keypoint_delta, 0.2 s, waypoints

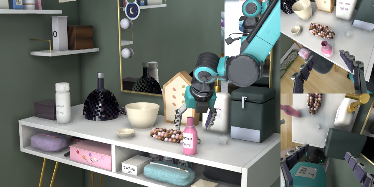R 389 227 1418, 0 100 0, 57 0 82, 116. L 166 337 1245, -6 79 61, 100 1 9, 85. Camera 447, 0 19 98, 100 1 0

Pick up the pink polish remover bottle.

R500500500 L499527520501499501501499501
